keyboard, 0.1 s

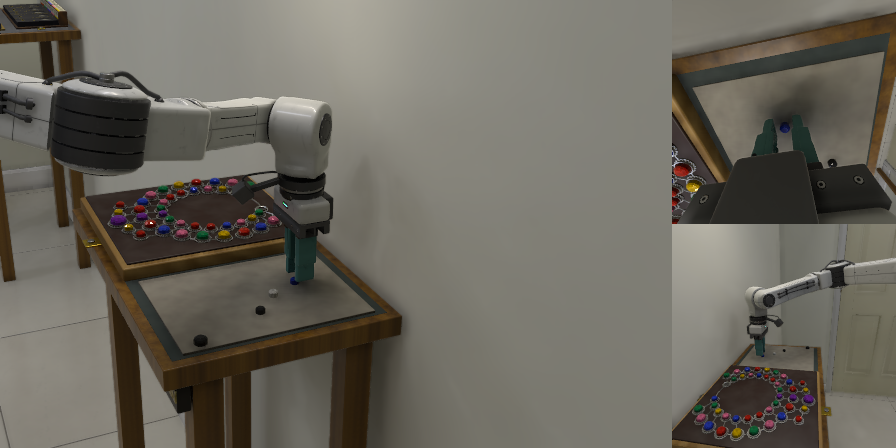R -34 574 1146, 0 100 0, 46 0 -89, 22. Base. Camera 600, 1 40 92, 100 -4 0

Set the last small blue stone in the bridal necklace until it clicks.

> f1
